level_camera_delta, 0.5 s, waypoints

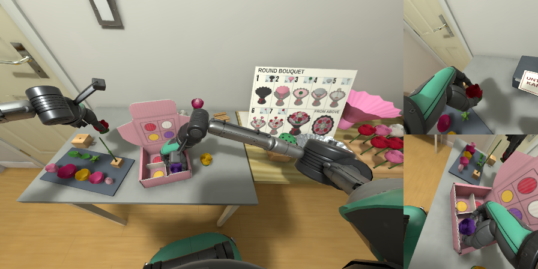R -78 447 239, 12 98 -16, -93 17 34, 28, tips 14 17 124, 15 76 125, 6 43 74, -10 40 66, -21 39 60. L -361 354 350, 7 97 24, 78 9 -62, 15, tips 15 -26 125, 16 -67 126, 6 -44 72, -10 -41 64, -22 -39 58. Base. Camera 488, 3 75 66, 100 -3 0

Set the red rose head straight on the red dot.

R500488500500500500499t500500500i500500500m500500500r500500500l500500499 L500500500500500500497t500499500i500503499m500500500r500500500l501500499 B500500500
